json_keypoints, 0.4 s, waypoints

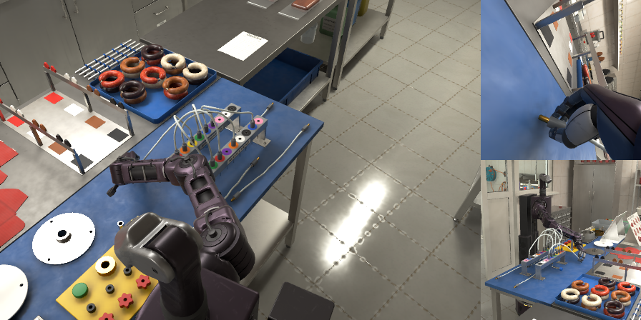R 582 -489 27, -13 -48 -87, 88 -47 13, 9, tips 12 27 104, 20 48 106, 4 48 105, -8 34 50, -18 33 45. Base. Camera -136 200 1077, 30 -62 -73, -90 -44 0
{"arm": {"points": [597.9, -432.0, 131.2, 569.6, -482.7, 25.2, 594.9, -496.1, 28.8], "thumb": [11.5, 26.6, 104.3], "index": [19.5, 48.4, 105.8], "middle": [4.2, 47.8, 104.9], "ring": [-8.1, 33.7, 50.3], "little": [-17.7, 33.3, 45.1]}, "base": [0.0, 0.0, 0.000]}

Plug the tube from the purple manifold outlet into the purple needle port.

{"arm": {"points": [597.8, -432.7, 131.2, 573.5, -485.0, 25.5, 591.0, -494.3, 28.0], "thumb": [12.6, 31.5, 103.4], "index": [19.2, 45.5, 105.0], "middle": [4.8, 46.1, 104.4], "ring": [-8.2, 33.9, 50.5], "little": [-17.4, 33.3, 44.7]}, "base": [0.1, 0.5, 0.000]}
